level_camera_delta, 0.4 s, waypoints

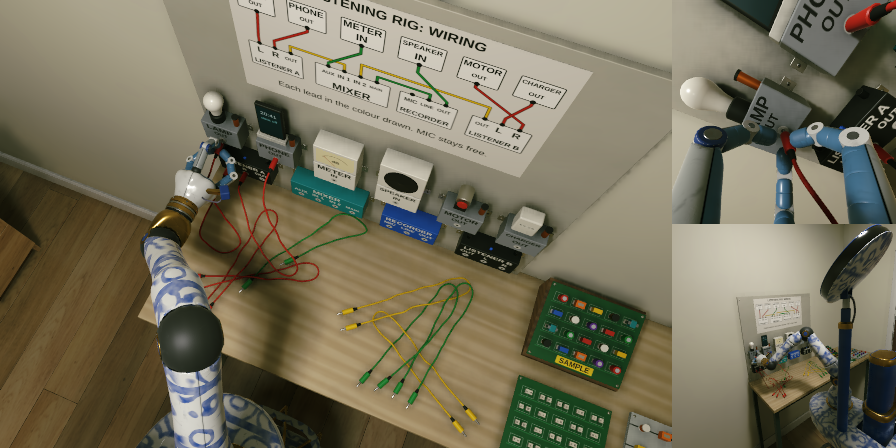R -235 1042 601, 37 6 93, -4 100 -5, 15, tips 0 -17 133, 12 9 132, -12 8 131. Base. Camera 1282, 1 93 38, 100 -1 0

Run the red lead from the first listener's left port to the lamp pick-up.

R500502500500500500498t500505500i501500501m498500502 B500500500
